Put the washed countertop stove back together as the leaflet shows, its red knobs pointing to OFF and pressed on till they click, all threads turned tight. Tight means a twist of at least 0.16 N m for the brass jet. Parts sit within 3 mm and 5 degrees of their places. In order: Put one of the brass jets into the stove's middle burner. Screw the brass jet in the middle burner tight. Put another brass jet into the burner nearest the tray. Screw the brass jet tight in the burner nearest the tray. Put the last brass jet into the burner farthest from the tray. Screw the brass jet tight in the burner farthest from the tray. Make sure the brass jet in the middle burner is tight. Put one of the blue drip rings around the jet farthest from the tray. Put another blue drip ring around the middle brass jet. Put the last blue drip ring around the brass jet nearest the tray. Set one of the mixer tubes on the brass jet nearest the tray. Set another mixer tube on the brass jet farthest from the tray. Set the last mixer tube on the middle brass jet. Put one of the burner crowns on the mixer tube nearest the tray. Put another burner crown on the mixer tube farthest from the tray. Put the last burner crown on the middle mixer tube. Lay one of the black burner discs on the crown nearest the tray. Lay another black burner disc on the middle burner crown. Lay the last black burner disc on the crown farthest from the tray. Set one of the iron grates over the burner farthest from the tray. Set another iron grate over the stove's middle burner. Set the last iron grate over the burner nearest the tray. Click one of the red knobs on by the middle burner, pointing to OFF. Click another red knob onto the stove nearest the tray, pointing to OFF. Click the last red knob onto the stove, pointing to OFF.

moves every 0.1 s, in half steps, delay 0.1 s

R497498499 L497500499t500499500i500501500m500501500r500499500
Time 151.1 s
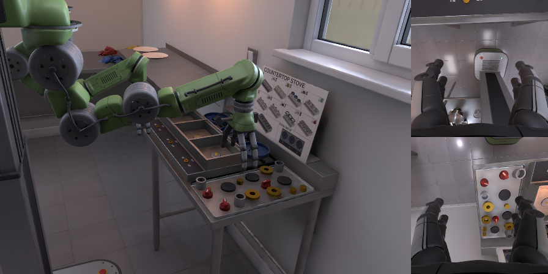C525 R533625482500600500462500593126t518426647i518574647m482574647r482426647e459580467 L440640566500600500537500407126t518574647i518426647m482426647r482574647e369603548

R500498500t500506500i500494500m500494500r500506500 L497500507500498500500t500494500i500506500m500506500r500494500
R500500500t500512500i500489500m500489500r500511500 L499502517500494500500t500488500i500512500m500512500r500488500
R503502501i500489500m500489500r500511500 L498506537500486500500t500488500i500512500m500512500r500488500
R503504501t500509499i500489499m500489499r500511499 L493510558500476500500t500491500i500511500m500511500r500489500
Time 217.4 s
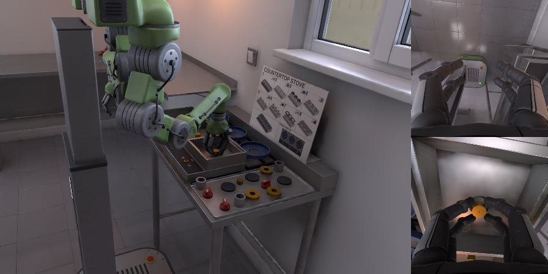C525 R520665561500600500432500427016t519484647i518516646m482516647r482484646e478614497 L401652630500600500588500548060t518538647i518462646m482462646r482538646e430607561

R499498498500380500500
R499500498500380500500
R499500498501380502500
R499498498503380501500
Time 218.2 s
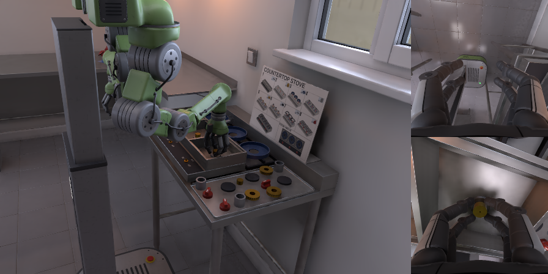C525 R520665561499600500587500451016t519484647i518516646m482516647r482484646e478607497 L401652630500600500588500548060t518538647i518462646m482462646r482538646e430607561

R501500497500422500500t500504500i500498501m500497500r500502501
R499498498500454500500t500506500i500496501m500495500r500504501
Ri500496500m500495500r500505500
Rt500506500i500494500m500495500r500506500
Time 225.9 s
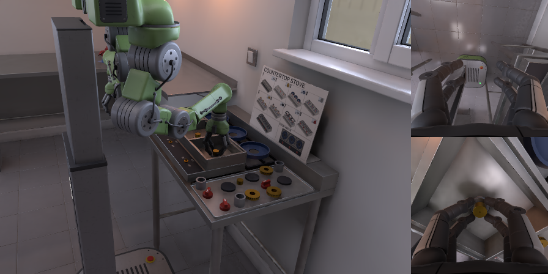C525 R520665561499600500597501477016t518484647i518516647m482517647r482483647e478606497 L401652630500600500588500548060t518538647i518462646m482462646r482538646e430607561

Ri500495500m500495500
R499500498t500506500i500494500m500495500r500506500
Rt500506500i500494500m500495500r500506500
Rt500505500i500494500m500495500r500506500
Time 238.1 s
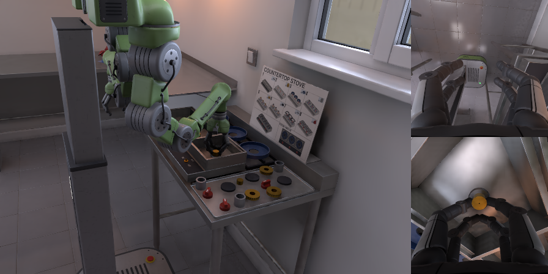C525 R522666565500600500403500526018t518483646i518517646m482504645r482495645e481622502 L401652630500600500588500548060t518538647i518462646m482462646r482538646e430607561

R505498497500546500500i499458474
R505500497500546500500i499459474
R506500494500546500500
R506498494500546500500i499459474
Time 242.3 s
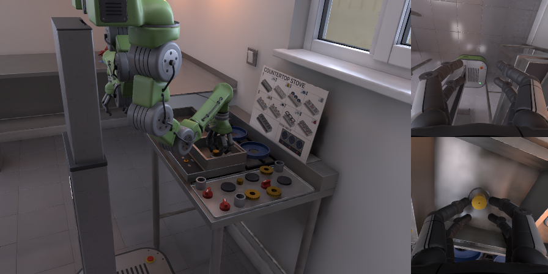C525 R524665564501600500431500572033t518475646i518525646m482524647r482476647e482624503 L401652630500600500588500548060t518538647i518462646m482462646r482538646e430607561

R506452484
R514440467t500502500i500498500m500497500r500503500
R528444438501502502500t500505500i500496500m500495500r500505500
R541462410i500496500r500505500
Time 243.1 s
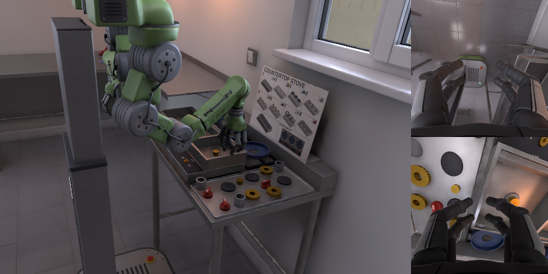C525 R538653534500600502432499573019t518483646i518518646m482517647r482484647e480616491 L401652630500600500588500548060t518538647i518462646m482462646r482538646e430607562

R535544423t500510496i500485495m500485494r500515494
R523554448t500501500i500498500m500497499r500503499
R512548475t500507498i500491497m500490496r500510496
R503532491t500496503i500506503m500508503r500492503
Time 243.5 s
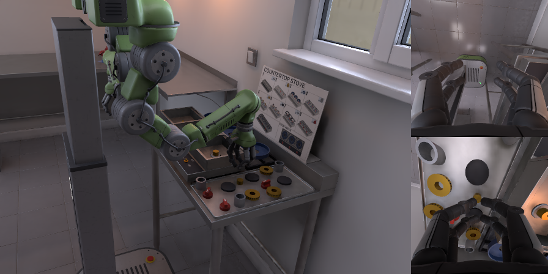C525 R543662525499600501432499573008t518487645i518511645m482509644r482491644e479622488 L401652630500600500588500548060t518538647i518462646m482462646r482538646e430607561

R499514498
hold
hold
R499500498
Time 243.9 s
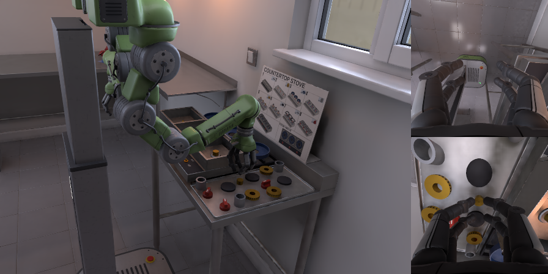C525 R543664525500600500432500573014t518485647i518515647m482516646r482484646e479623488 L401652630500600500588500548060t518538647i518462646m482462646r482538646e430607561

R499502498
R502508499500504500500
R503516501500510500500
R504532502500512500500
R504544502499512498500
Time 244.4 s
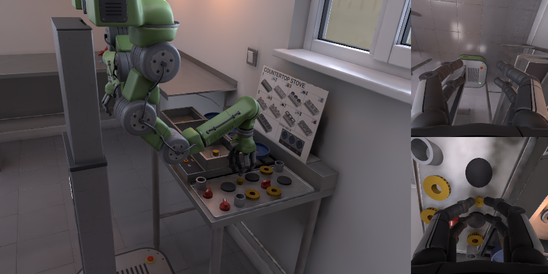C525 R543666525500600500435500576015t518485647i518516647m482516646r482484646e479625488 L401652630500600500588500548060t518538647i518462646m482462646r482538646e430607561

R503548501499508498500
R500544500
R499532498
R499520498
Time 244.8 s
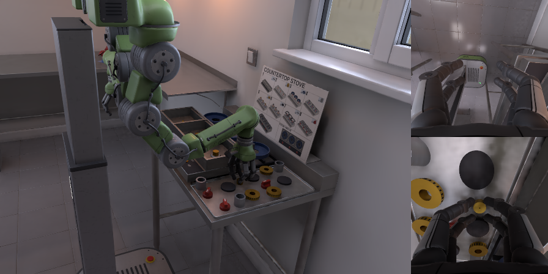C525 R544677525500600500438500579015t518485647i518516647m482516646r482484646e478628488 L401652630500600500588500548060t518538647i518462646m482462646r482538646e430607561

R499508498
hold
Rt500499500
Rt501503500i500497500m500498500r500502500
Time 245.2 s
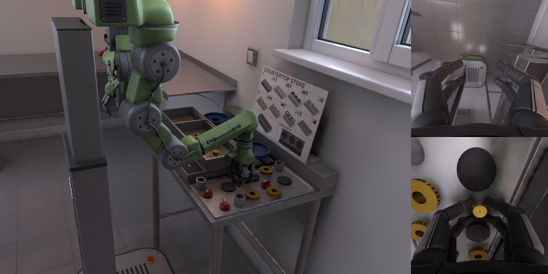C525 R544677525500600500438500579014t518485647i518515647m482516646r482484646e478628488 L401652630500600500588500548060t518538647i518462646m482462646r482538646e430607561

Rt500506500i500495500m500496500r500504500
hold
Rt500506500i500495500m500496500r500504500
Rt500506500i500495500m500496500r500504500
Rt500506500i500495500m500496500r500504500
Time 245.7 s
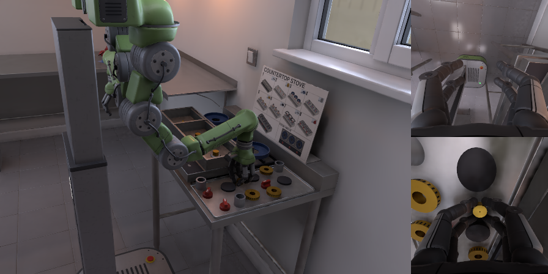C525 R544677525501600500438501579003t518491647i518510647m482512646r482488646e478628488 L401652630500600500588500548060t518538647i518462646m482462646r482538646e430607561

Ri500495500m500495500r500505500
Ri500495500m500495500r500505500
Rm500495500r500501500
Rt500505498i500495498m500496498r500504498
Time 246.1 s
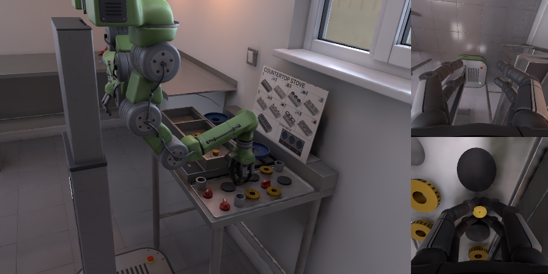C525 R544677525500600500438500579000t518494648i518507648m482508647r482492647e478628488 L401652630500600500588500548060t518538647i518462646m482462646r482538646e430607561

Rt500508496i500490495m500492496r500509496
Rt500509495i500489494m500491495r500511495
Ri500488495m500491496
Ri500488495r500509496
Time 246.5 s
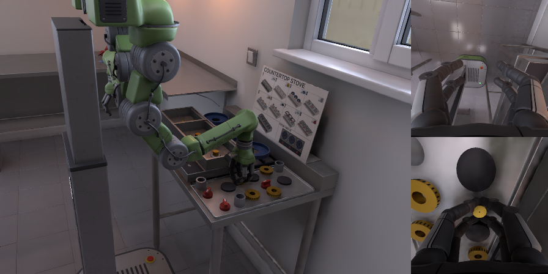C525 R544677525500600500438500579000t519495647i518507647m482506646r482494646e478628488 L401652630500600500588500548060t518538647i518462646m482462646r482538646e430607561

hold
hold
R499488498
R499474498500498500500
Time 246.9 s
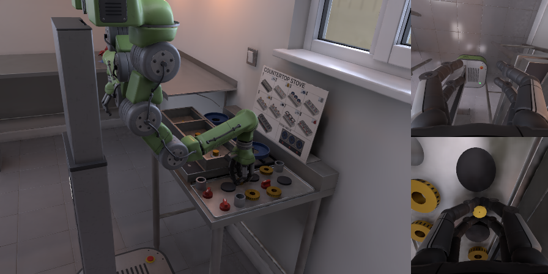C525 R544677525500600500438500579000t519495647i518507647m482506646r482494646e478628488 L401652630500600500588500548060t518538647i518462646m482462646r482538646e430607561

R500448500500484500500
R499430503500466500500
R500430507500444500500
R499442510498426501500
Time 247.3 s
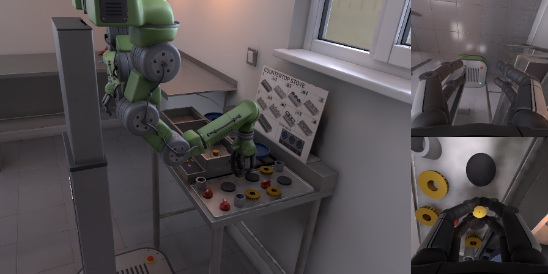C525 R544665526501600500422500563000t519495647i518507647m482506646r482494646e480623489 L401652630500600500588500548060t518538647i518462646m482462646r482538646e430607561

R501456512498418501500
R503466512501416502500
R502474511501414502500
R501478509500414500500
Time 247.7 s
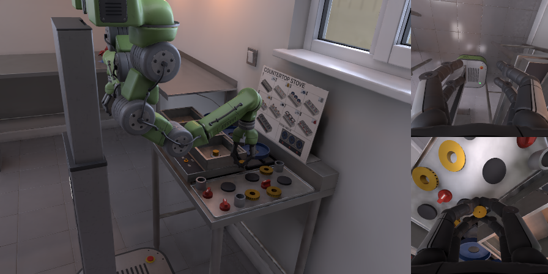C525 R545657529500600500400500500000t519495647i518507647m482506646r482494646e482616490 L401652630500600500588500548060t518538647i518462646m482462646r482538646e430607561

R499482510500414500500
R501484512500416500500
R501486512500416500500
R502488511502416499500
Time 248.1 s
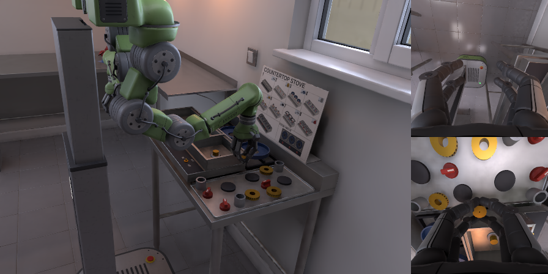C525 R545654531500600499414499450000t519495647i518507647m482506646r482494646e483611491 L401652630500600500588500548060t518538647i518462646m482462646r482538646e430607561

R502490511502414499500
R501492509500414500500
R499492510500414500500
R499492510500416500500
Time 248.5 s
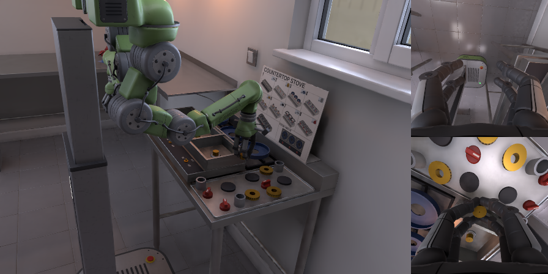C525 R545653533500600500459499409000t519495647i518507647m482506646r482494646e483607492 L401652630500600500588500548060t518538647i518462646m482462646r482538646e430607561

R502494511502416499500
R502494511502416499500
R502496511502416499500e503492505
R499496510500414500500e506500506
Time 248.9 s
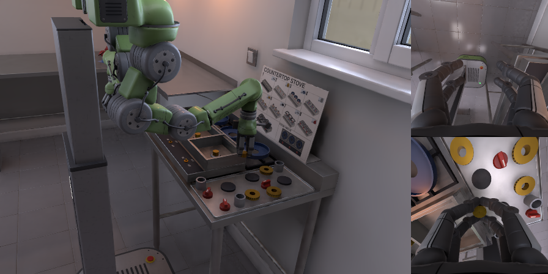C525 R546652536500600500518500402000t519495647i518507647m482506646r482494646e484604493 L401652630500600500588500548060t518538647i518462646m482462646r482538646e430607561

R501498509500416500500e506500506
R501498509500418500500
R501498509502428499500
R500498507502442499500e503502505
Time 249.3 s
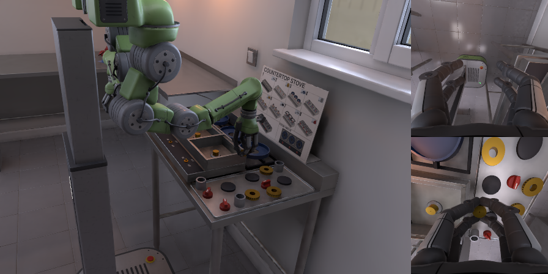C525 R547652538500600500572500431000t519495647i518507647m482506646r482494646e485603494 L401652630500600500588500548060t518538647i518462646m482462646r482538646e430607561

R499500503500460500500
R499498503500474500500
R498498501500488500500
hold
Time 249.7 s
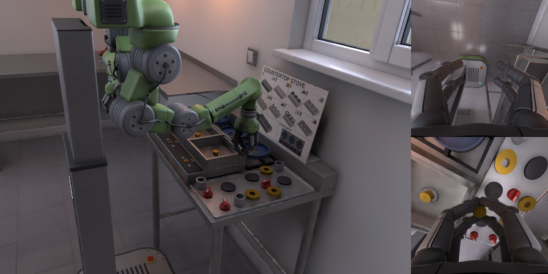C525 R547652539500600500583500444000t519495647i518507647m482506646r482494646e485604495 L401652630500600500588500548060t518538647i518462646m482462646r482538646e430608562

R499498498
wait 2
B500505502
B499513507
B498523512
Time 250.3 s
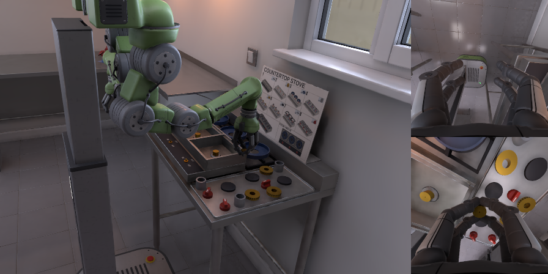C525 R546652540500600500583500444000t519495647i518507647m482506646r482494646e485603497 L400651631500600500588500548060t518538647i518462646m482462646r482538646e429608564

B497532517
R493496507499498498500 B496541521
B495549525
B494555527
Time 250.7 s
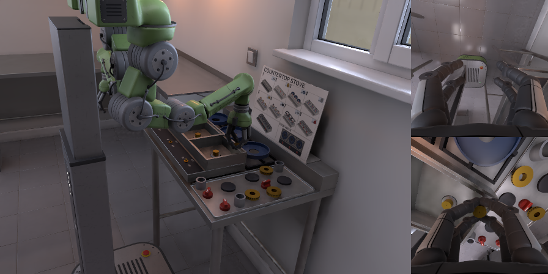C525 R538652558500600500586500449000t519495647i518507647m482506646r482494646e477603514 L387652641500600500585500553060t518538647i518462646m482462646r482538646e417608577

B493559530
B493563532
R497498499 B493565533
B493565533
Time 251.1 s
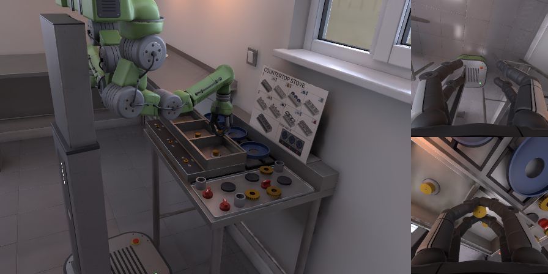C525 R520652589500600500590500456000t519495647i518507647m482506646r482494646e464603540 L363652658500600500580500560060t518538647i518462646m482462646r482538646e399608598

B493563533
B493561531
B493557529
B494551526
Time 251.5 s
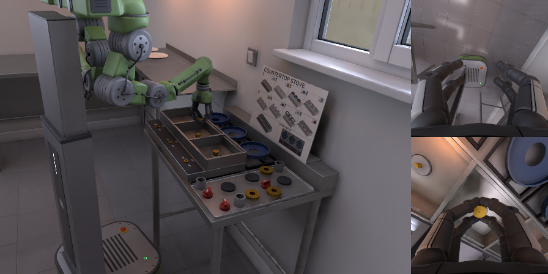C525 R499652620500600500594500465000t519495647i518507647m482506646r482494646e448603564 L336652674500600500574500567060t518538647i518462646m482462646r482538646e378608616

B496544523
B497536519
B497527514
B498517509
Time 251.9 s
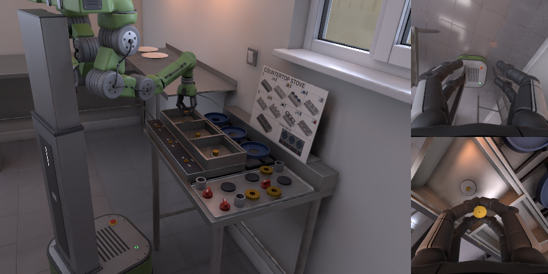C525 R483651639501600500596499471000t519495647i518507647m482506646r482494646e437604579 L317652683500600500570500572060t518538647i518462646m482462646r482538646e364608626

B499508504
hold
hold
hold
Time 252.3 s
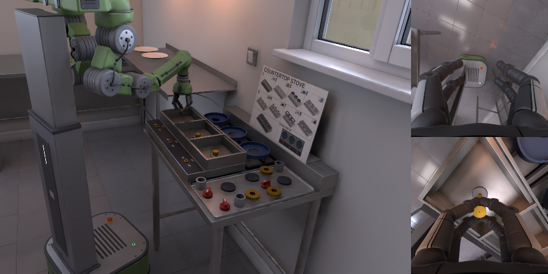C525 R480652641500600500596500472000t519495647i518507647m482506646r482494646e435604580 L314652684500600500569500572060t518538647i518462646m482462646r482538646e362608627

hold
hold
R498504508
R499512513
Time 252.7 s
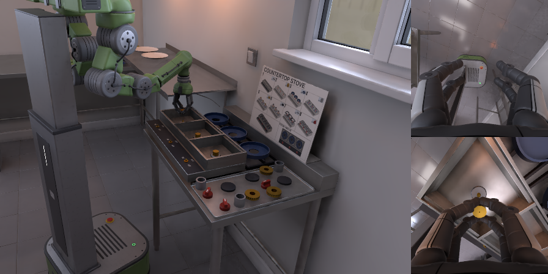C525 R480652642500600500596500472000t519495647i518507647m482506646r482494646e436604581 L314652684500600500569500572060t518538647i518462646m482462646r482538646e362608628

R501530512
R503544508
R501542502
R500526500
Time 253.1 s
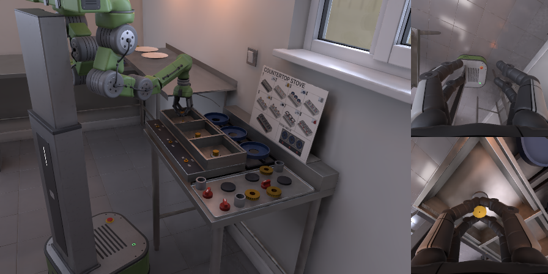C525 R481659644500600500596500472000t519495647i518507647m482506646r482494646e436607582 L314652684500600500569500572060t518538647i518462646m482462646r482538646e362608628

R499512498
hold
R498498497
hold
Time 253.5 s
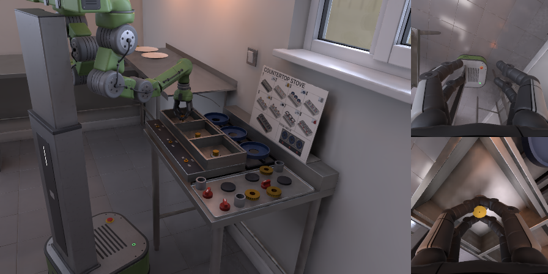C525 R481661644500600500596500472000t519495647i518507647m482506646r482494646e436608582 L314652684500600500569500572060t518538647i518462646m482462646r482538646e362608628

hold
R501500497
R499502496
R499506496
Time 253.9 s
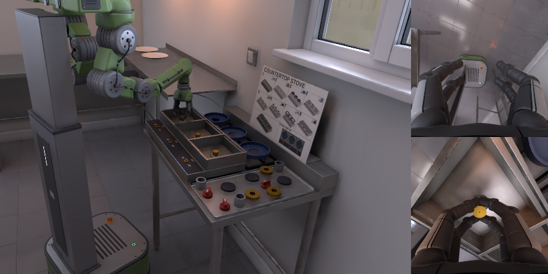C525 R481661644500600500596500472000t519495647i518507647m482506646r482494646e436608582 L314652684500600500569500572060t518538647i518462646m482462646r482538646e362608628

R498508497
R499508498
R499508498
R499510498
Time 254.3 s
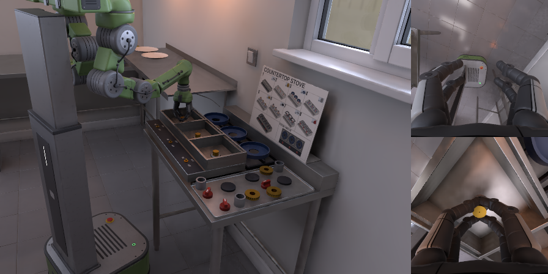C525 R481663644500600500596500472000t519495647i518507647m482506646r482494646e436609582 L314652684500600500569500572060t518538647i518462646m482462646r482538646e362608628

R499508498
R499504498
R499498498t500507497i500489495
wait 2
Rm500492497r500508497
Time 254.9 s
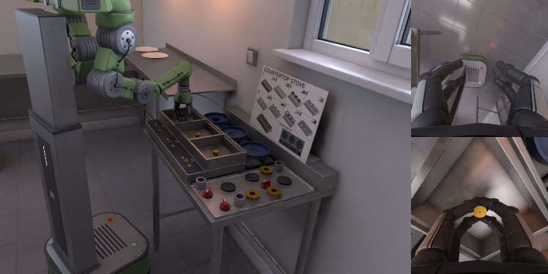C525 R481664644500600500596500472000t519495647i518507647m482506646r482494646e436609582 L314652684500600500569500572060t518538647i518462646m482462646r482538646e362608628

R498498497
hold
R499498498500504500500i500490496m500493497r500507497
R499498498500528500500t500508497i500488495m500491496r500509496
R498498497500558500500i500489495m500492496r500508496
R498498497500586500500
R499500498500606500500i500488495m500491496
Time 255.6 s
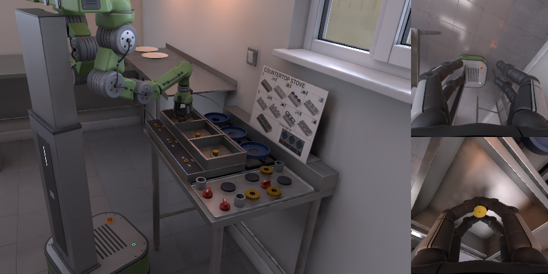C525 R481664644500600500585500447000t519495647i518507647m482506646r482494646e436611582 L314652684500600500569500572060t518538647i518462646m482462646r482538646e362608628

R499500498500616500500t499509495i500487494m500490495r500510495
R498498497500618500500t499510495i500486493m500488494r500511494
R498498497500618500500i500485493
R498500497500618500500
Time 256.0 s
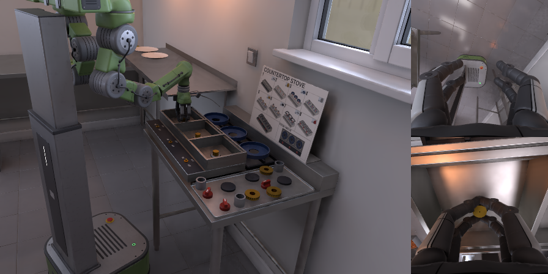C525 R481664644500600500519500402000t519495647i518506647m482506646r482495646e436615582 L314652684500600500569500572060t518538647i518462646m482462646r482538646e362608628

R498498497500618500500
R498498497500618500500
R498498497500618500500
R499498498500618500500r500512495
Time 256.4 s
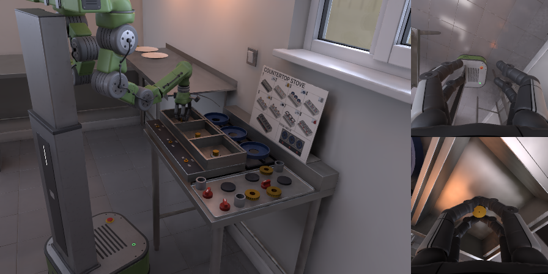C525 R481664644500600500439500421000t518495647i518506647m482506646r482494646e437619583 L314652684500600500569500572060t518538647i518462646m482462646r482538646e362608628

R499498498500618500500
R498500497500618500500
R498498497500618500500
R498498497498618501500
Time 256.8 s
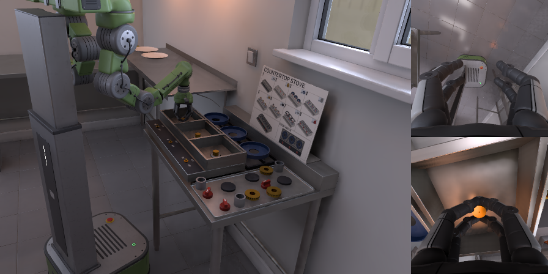C525 R481665644500600500400500493000t518495647i518506647m482506646r482494646e437622583 L314652684500600500569500572060t518538647i518462646m482462646r482538646e362608628

R498500497500618500500
R498500497500618500500
R498498497501618502500
R498498497501618502500
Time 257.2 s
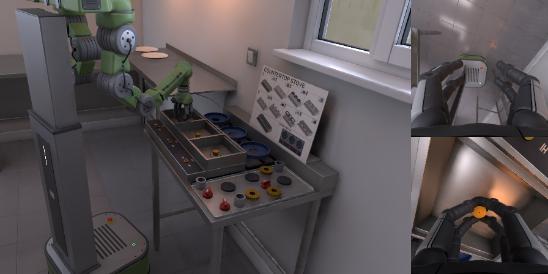C525 R481665644500600500428500570000t518495647i518506647m482506646r482494646e438625584 L314652684500600500569500572060t518538647i518462646m482462646r482538646e362608628

R498500497500618500500e501506502
R496500498500618500500e500498500
R496498498500618500500
R498498497500618500500e500500500 Le500502500
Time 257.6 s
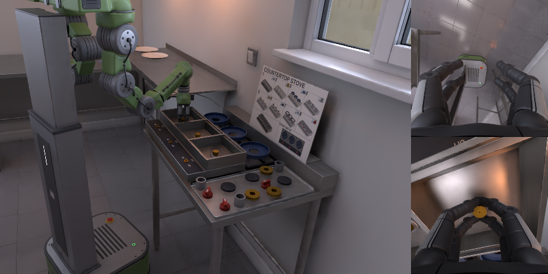C525 R481665644500600500504500600000t518495647i518506647m482506646r482495646e438626584 L314652684500600500569500572060t518538647i518462646m482462646r482538646e362607628

R497500499500616500500
R497500499500614500500
R498498497500600500500
R498498497500578500500t500510495i500486493
